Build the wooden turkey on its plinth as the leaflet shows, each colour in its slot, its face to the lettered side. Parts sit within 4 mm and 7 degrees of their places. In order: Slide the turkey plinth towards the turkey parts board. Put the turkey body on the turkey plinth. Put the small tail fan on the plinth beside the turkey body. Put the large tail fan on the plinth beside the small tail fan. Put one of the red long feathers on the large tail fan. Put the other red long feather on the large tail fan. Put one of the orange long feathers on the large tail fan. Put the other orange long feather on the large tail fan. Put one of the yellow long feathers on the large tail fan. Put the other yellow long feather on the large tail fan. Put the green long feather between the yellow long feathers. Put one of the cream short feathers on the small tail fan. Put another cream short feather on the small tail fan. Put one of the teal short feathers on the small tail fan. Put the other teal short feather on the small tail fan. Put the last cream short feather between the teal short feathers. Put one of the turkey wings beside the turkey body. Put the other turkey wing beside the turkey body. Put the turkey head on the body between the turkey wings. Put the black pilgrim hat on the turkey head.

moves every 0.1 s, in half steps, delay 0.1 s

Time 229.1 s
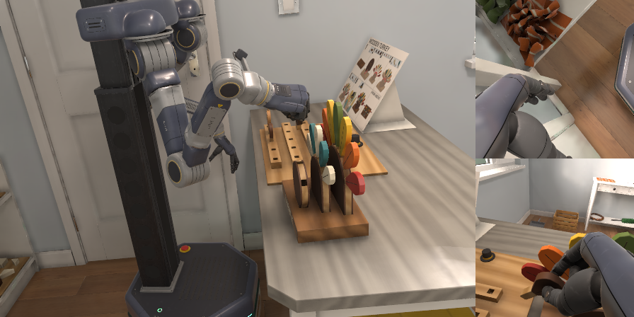C523 R532584495524579556597478490001t515535624i516557625m507545563r490543556l478542551e458612495 L464689666458591506410458512096t515512623i521394624m504394625r487393622l472396602e402596638

R494490393518500503500
R496496391516500503500
R496500393516498503500e498456438
R496510395516498503500e489452435
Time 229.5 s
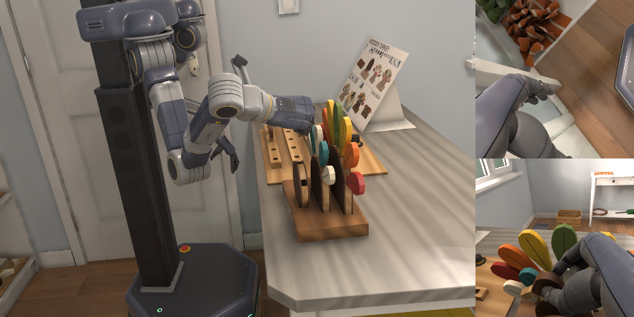C523 R530582471521571567598482488001t515535624i516557625m507545563r490543556l478542551e462604483 L464689666458591506410458512096t515512623i521394624m504394625r487393622l472396602e402596638

R498522394516500503500e494450443
R499540402514500503500
R500556414512500503500
R500568440512500503500
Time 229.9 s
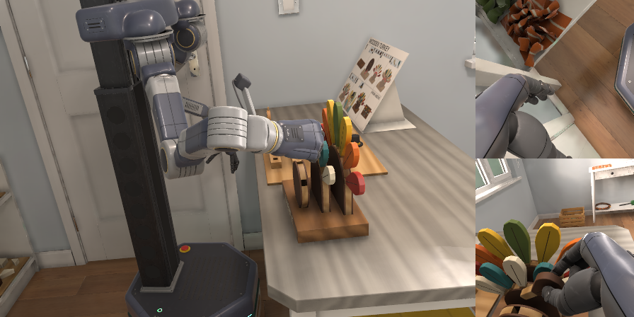C523 R530587448518563576598486488001t515535624i516557625m507545563r490543556l478542551e461593470 L464689666458591506410458512096t515512623i521394624m504394625r487393622l472396602e402596638

R500572470510500503500
R500556502
R498534522502502500500
R499514520
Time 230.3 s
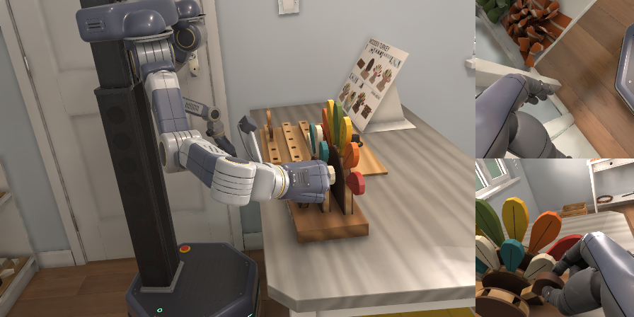C523 R530601440517557580598488487001t515535624i516557625m507545563r490543556l478542551e461589467 L464689665458591506410458512096t515512623i521394624m504394625r487393622l472396602e402596638

R499502510
hold
hold
hold
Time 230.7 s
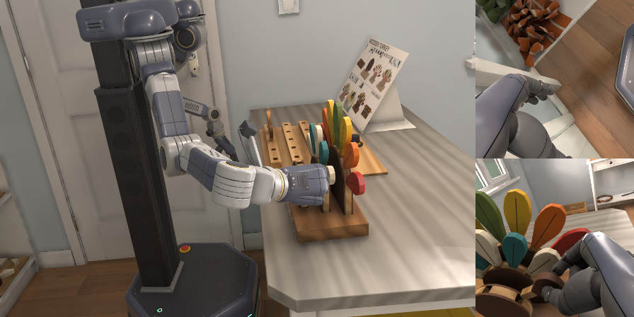C523 R530603442518557580598488487001t515535624i516557625m507545563r490543556l478542551e461592470 L464689666458591506410458512096t515512623i521394624m504394625r487393622l472396602e402596638

hold
hold
R498498504500498500500
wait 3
R498498504498500502500
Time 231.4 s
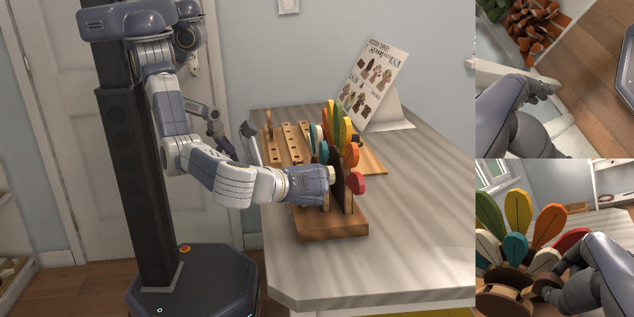C523 R530603443517557581598488487001t515535624i516557625m507545563r490543556l478542551e461592470 L464689666458591506410458512096t515512623i521394624m504394625r487393622l472396602e402596638

R498498506498500506500
R497500508497500508500
R499500508496500506500
R500500506
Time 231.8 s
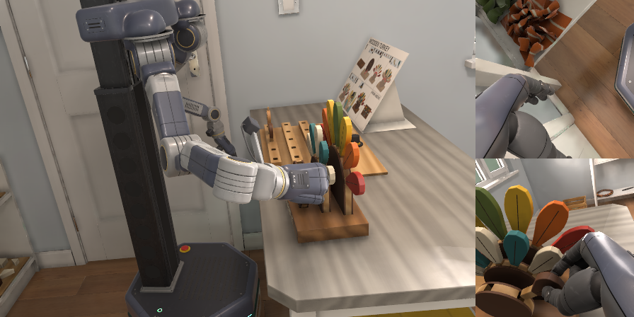C523 R530603444515559580599492488001t515535624i516557625m507545563r490543556l478542551e461592470 L464689666458591506410458512096t515512623i521394624m504394625r487393622l472396602e402596638

hold
hold
hold
R498498502500498500500
R498500504502498502500
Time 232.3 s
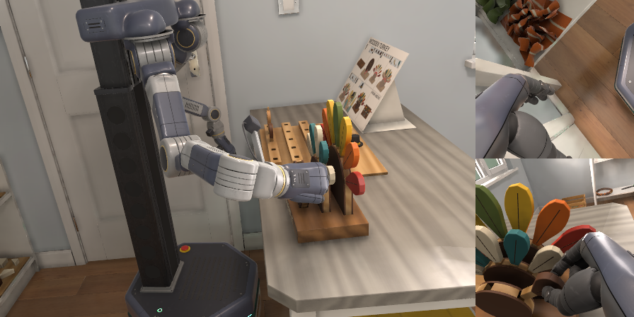C523 R530603444514560579599492488001t515535624i516557625m507545563r490543556l478542551e461593470 L464689666458591506410458512096t515512623i521394624m504394625r487393622l472396602e402596638

R498502506
R497502508
R497502510
R499502510
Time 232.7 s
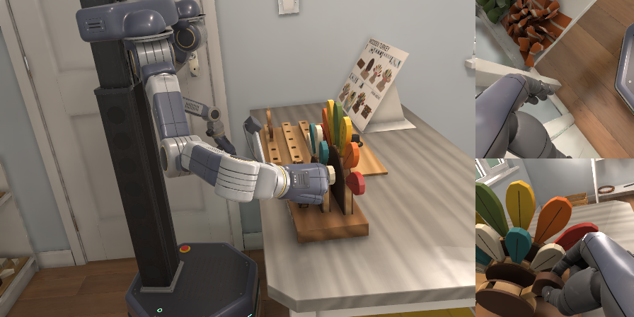C523 R530604445513559580599493488001t515535624i516557625m507545563r490543556l478542551e461593470 L464689666458591506410458512096t515512623i521394624m504394625r487393622l472396602e402596638

R500500506
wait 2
R498500504
R497502508
R497502510
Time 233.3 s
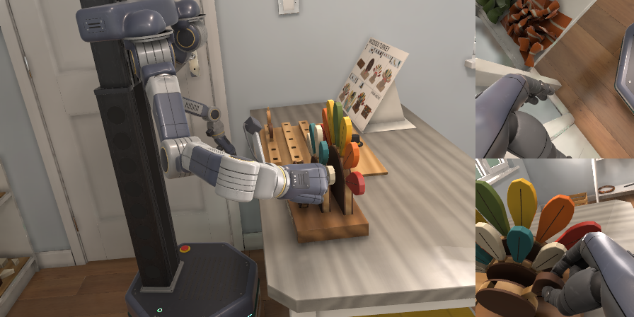C523 R530605446513559580599493488001t515535624i516557625m507545563r490543556l478542551e461594471 L464689666458591506410458512096t515512623i521394624m504394625r487393622l472396602e402596638

R497502510
R497502510
R499502510498500500500
R499504510
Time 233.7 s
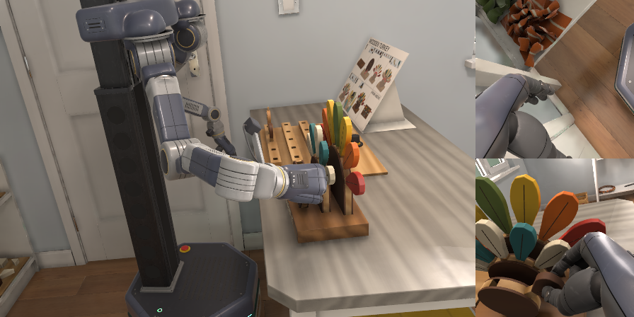C523 R529606448513559580599493488001t515535624i516557625m507545563r490543556l478542551e460596473 L464689666458591506410458512096t515512623i521394624m504394625r487393622l472396602e402596638

R497504512
R497502510
R497502510500502500500
R497502508
